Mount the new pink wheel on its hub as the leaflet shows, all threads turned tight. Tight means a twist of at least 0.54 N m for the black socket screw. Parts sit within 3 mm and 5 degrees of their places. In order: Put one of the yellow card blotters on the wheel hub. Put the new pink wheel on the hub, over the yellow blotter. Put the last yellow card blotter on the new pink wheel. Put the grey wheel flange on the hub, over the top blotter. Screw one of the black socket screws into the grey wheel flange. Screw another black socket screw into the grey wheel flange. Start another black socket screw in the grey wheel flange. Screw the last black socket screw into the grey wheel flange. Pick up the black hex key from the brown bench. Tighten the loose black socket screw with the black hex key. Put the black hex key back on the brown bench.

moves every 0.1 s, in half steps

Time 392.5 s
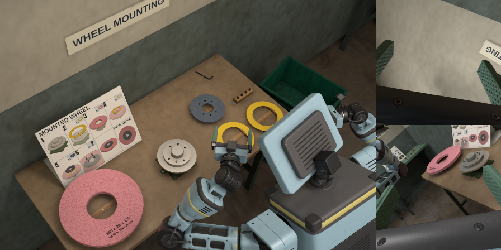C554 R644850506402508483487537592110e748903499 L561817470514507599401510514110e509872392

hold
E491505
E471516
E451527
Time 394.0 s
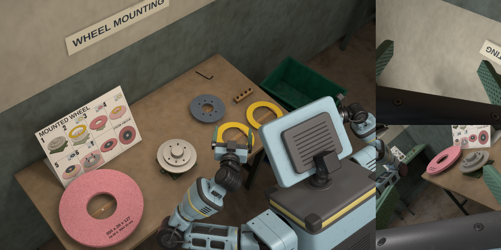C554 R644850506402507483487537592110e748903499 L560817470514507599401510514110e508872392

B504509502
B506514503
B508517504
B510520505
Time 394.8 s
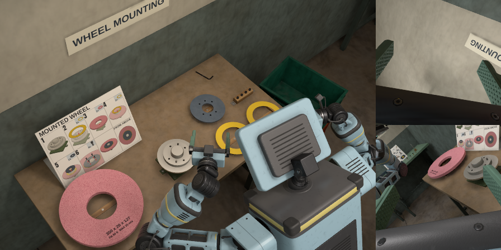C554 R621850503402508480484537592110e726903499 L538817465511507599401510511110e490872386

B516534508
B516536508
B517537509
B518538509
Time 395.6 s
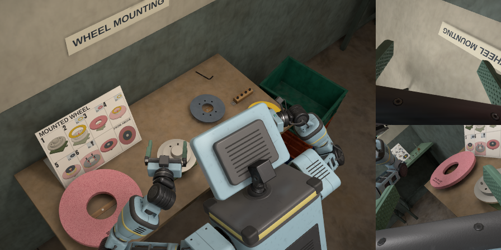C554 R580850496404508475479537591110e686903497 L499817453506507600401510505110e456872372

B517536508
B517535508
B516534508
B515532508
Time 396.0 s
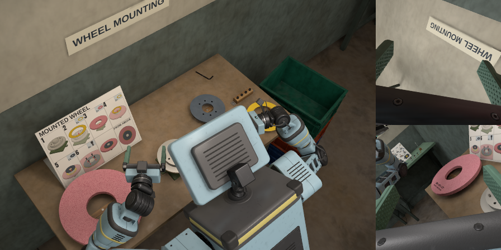C554 R560850492404508472477537590110e666903495 L481817447504507600401510503110e440872365

B513529507
B512526506
B511524505
B510520504
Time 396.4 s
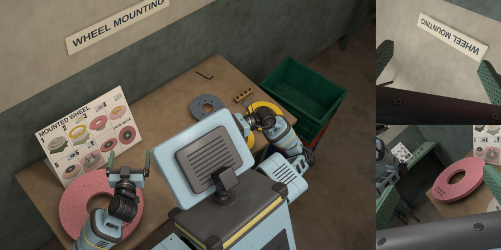C554 R547850488405508471475537590110e652903494 L468817442502507600401510501110e428872359

B508517504
B506513503
B504509502
B503505501
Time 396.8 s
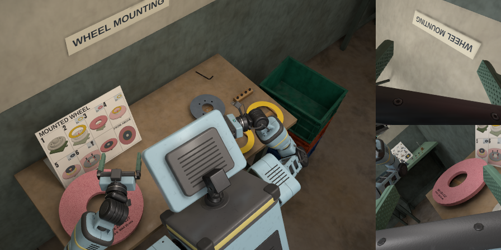C554 R540850487405508470475537590110e644903493 L462817440501507600401510501110e421872356

hold
hold
hold
hold
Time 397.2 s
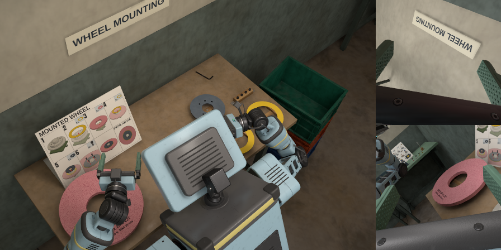C554 R540850487405508470475537589110e644903493 L462817440501507600401510500110e421872356

hold
hold
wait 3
R498502503
R495506506501498498500
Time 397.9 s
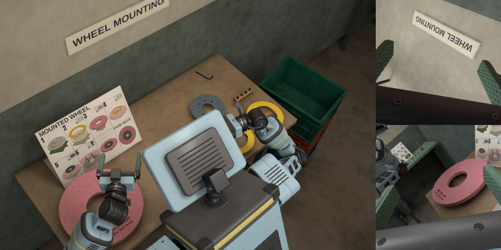C554 R540850487405508470475537589110e644903493 L462817440501507600401510500110e421872356

R492508511505496496500
R486510515506496495500
R484516518506494495500e498480516
R482520524508494493500e498478516
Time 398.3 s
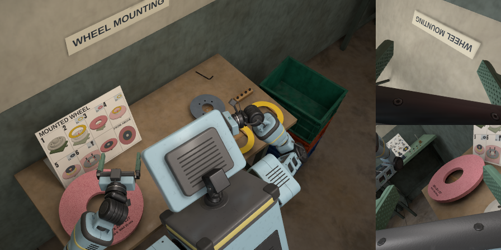C554 R537853491407513466472534590110e643900496 L462817440501507600401510500110e421872356

R481524528509494492500e495476519
R480528533510492490500e494474521
R481534538510492490500e497470520
R483538542513492490500e498466519
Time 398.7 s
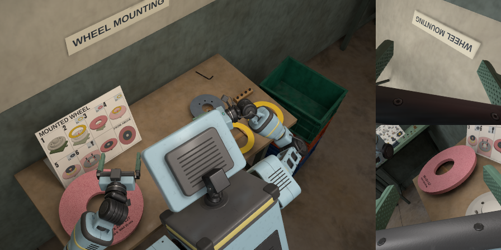C554 R533859498410522462469529591110e642894500 L462817440501507600401510500110e421872356

R485544546514494488500e498464519
R488548552515494487500e501460518
R494552558514494485500e501458518
R502554564513496487500e505458514
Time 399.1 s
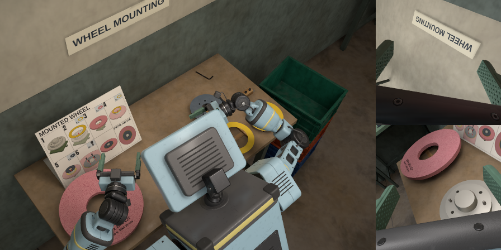C554 R531869510415534461467522592110e641886504 L462817440501507600401510500110e421872356

R512556567514498485500e507458510
R521556571515500487500e510458507
R530556573515500487500e512460504
R540556576514500488500e513460503
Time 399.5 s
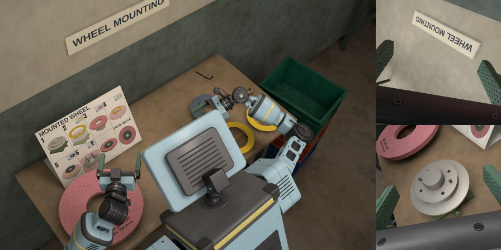C554 R536881526419546465468515594110e643878506 L462817440501507600401510500110e421872356

R549554578514502488500e516460499
R556550575513504490500e515466497
R564544571513504490500e518468493
R570542566511504488500e514474495
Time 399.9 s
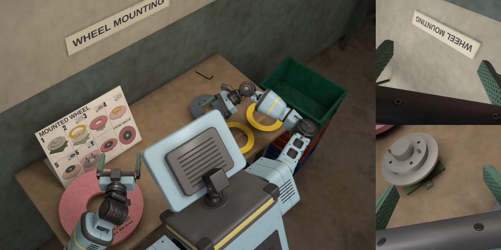C554 R547891540421554470471510595110e647870505 L462817440501507600401510500110e421872356

R571538562510504490500e517476491
R572534555510504493500e518476489
R571528549509506494500e517480491
R567524541508506493500
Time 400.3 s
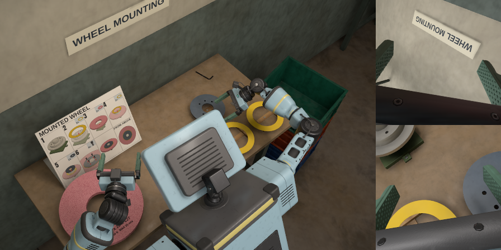C554 R564899554424561478475504597110e650865503 L462817440501507600401510500110e421872356

R562522534506504495500
R552518527506504495500
R544514521
R533510515502502497500
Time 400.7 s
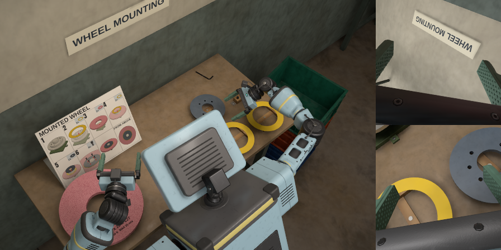C554 R575902559425564482478501597110e653864501 L462817440501507600401510501110e421872356

R521508509
R509504504501502498500
hold
hold
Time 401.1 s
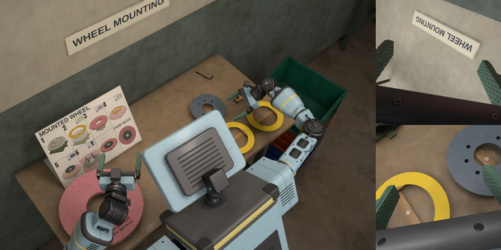C554 R577903560425564483479500598110e653864501 L462817440501507600401510500110e421872356

R500526500502500501460 L484518508490498497460
R500552500502500501460e498502503 L466538515480498493460
R500560500500500500460 L453554519472498491460
R500548500500500500467 L446562522467496490469
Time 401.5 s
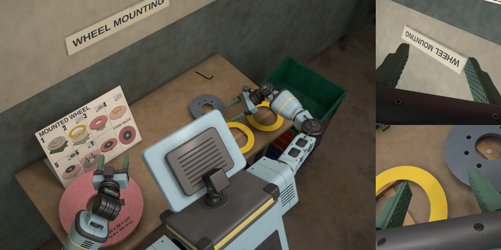C554 R577913560425564484479500598067e653864501 L454826443500523597401515497066e421873354

R501532498 L441568521464496488500
L442570516465498486500
L444574510465498486500
L448576506465498486500
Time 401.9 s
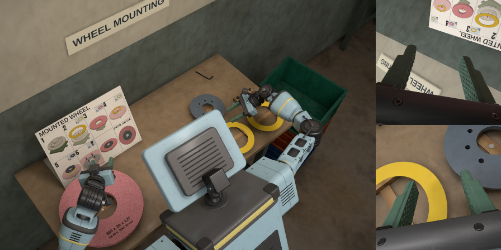C554 R577915560425564484479500598056e652865502 L444840446502544590403523491057e421874352

R500500500 L449576501465500483500
L450576497466502482500
L450578490469502481500
L451578485469502481500
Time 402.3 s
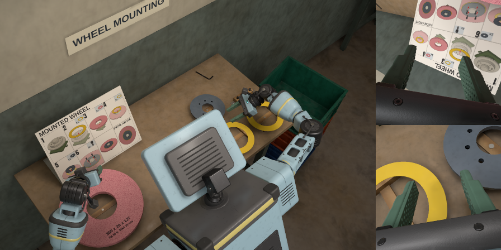C554 R577915560425564484479500598056e652865502 L431859445512566574407534485057e422876350

L452578481469502479500
L454578475470504477500
L455576470474504475500
L454574465475502473500
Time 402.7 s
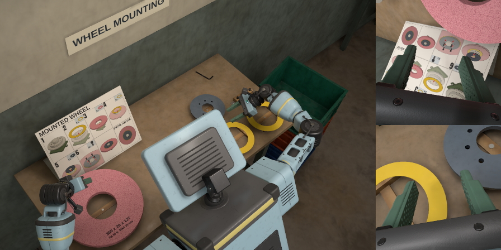C554 R577915560425564484479500598056e652865502 L421875439527577558414547479057e423879348

L453572456476502472500
L451568452477502470500
L448560446480500470500
L445550440483496467500
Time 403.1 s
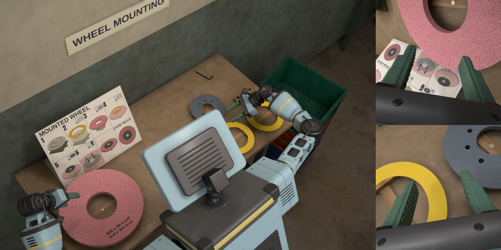C554 R577915560425564484479500598056e652865502 L410889428545576546427561471057e423881346

L441534432485492466500
L436522429490490467500e498480483
L434528432495486474500
L438540440499484482500
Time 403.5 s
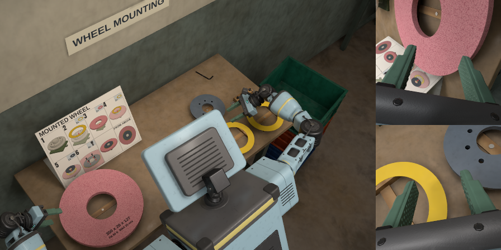C554 R577915560425564484479500598056e652865502 L396896413558567547445574461057e423879343

L456546456498488489500
L471536473499492494500
L485520486500494497500
hold
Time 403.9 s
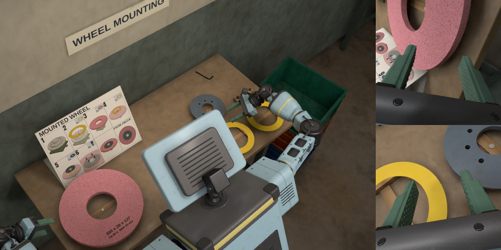C554 R577915560425564484479500598056e652865502 L391902408558564550451577458057e424880341

L500500500
hold
hold
hold
R502522491500500500497
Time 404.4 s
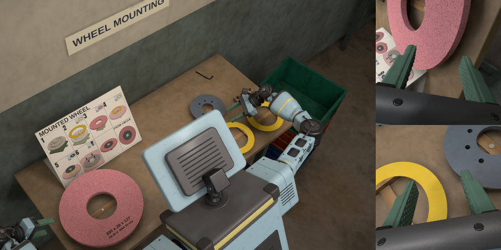C554 R577915560425564484479500598056e652865502 L391902408558564550451577458057e424880341

R503544482
R505548484
R503542490500500500497
R501538496
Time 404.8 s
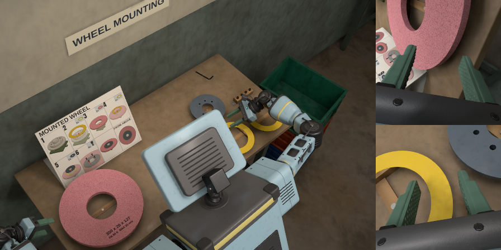C554 R578924557425564484479500598050e653867501 L391902408558564550451577458057e424880341

R500532497501498498497
R501518498
R500506500500500500500
hold
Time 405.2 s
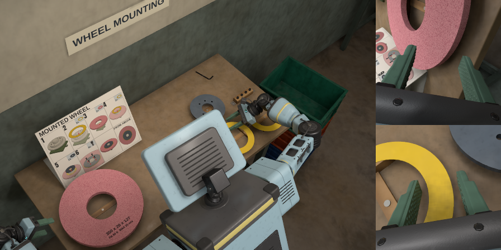C554 R578929557425565484478500598047e652868502 L391902408558564550451577458057e424880341

R500500500500500500497
hold
R500500500500500500497
hold
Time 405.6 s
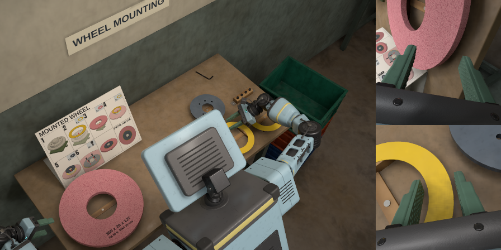C554 R578929557425565484478500598041e652868502 L391902408558564550451577458057e424880341

R500500500500500500497
hold
R500500500500500500497
hold
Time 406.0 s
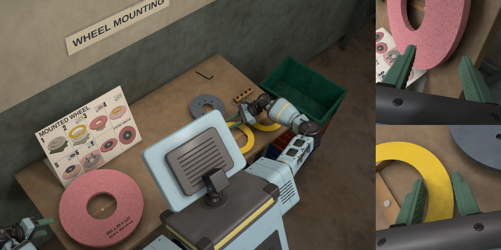C554 R578929557425565483478500598035e652868502 L391902408558564550451577458057e424880341

R500500500500500500497
hold
R500500500500500500497
hold
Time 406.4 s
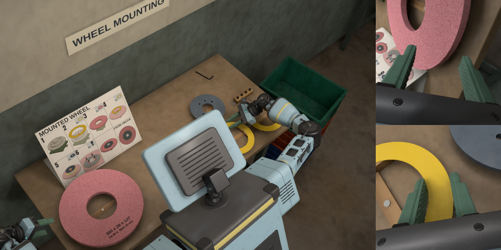C554 R578929557425565484478500598030e652868502 L391902408558564550451577458057e424880341

R500500500500500500497
hold
hold
hold
R500470500
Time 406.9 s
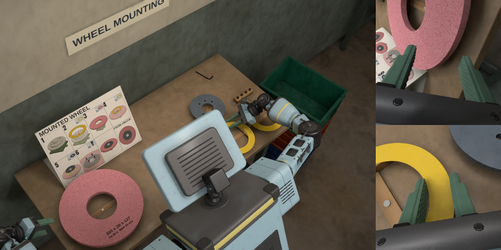C554 R578929557425565484478500598029e652868502 L391902408558564550451577458057e424880341

R492440497
R468428486500500500497
R439434471
R419444464
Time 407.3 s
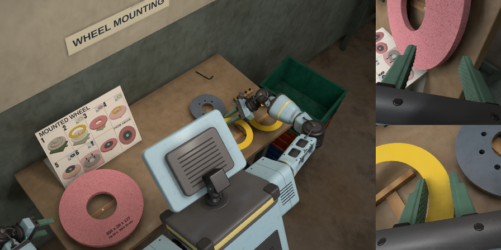C554 R571916554426565483478500598029e654865500 L391902408558564550451577458057e424880341

R410452459
R406458456
R406460456
R406464456e470504523
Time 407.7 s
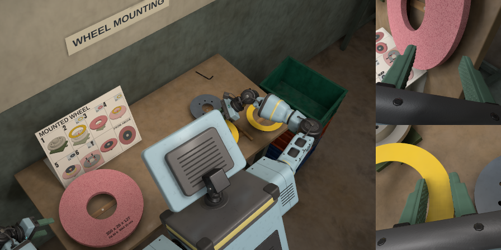C554 R551906544426565483478500598029e650866503 L391902408558564550451577458057e424880341

R404468454500498503500
R402476453500494503500
R402484453502492501500
R401492452502490501500
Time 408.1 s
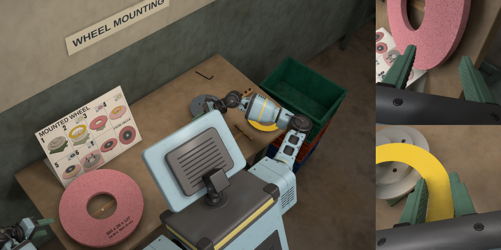C554 R530901534426565481475499597029e639868510 L391902408558564550451577458057e424880341

R402498450502488501500
R404502452502488501500e424510530
R408504455503488502500
R433510466503492500500
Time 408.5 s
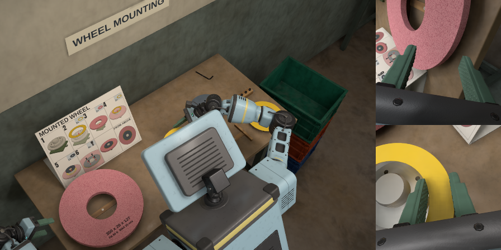C554 R509901524427564476466497594029e623871516 L391902408558564550451577458057e424880341

R459516478502496501500
R482512491
R497506498500498500500
hold
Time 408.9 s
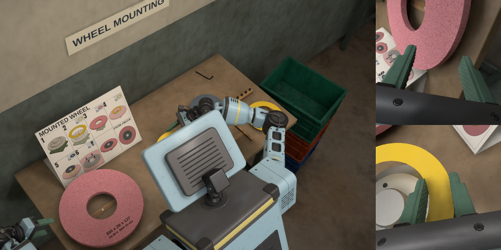C554 R504903521428564475464496593029e618873518 L391902408558564550451577458057e424880341

R500498500
R500500500
R501512498508500503500
R502524497514500505500
